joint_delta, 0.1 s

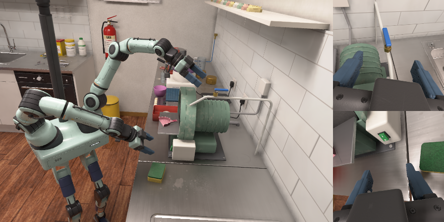R joints -13 45 27 92 -9 19 -13, 429 209 96, 19 71 -68, 74 -56 -37, 66. L joints 32 5 30 71 -48 45 27, 506 436 405, 74 40 -54, 45 -89 -4, 94. Torso joints 325. Camera 1063 -332 751, -62 62 -49, 69 72 5

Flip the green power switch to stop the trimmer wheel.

R471555482454491483502500 L446581484445348460626500
